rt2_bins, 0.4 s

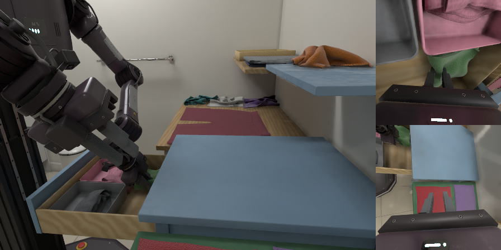R 430 -263 348, 45 43 -78, 87 0 50, 24. L 329 114 34, 37 38 -85, 0 91 41, 16. Base. Camera 585 -579 510, -14 93 -33, 99 14 -4

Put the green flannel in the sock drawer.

0 128 128 128 128 128 128 200 128 125 131 128 129 128 122 128 128 128
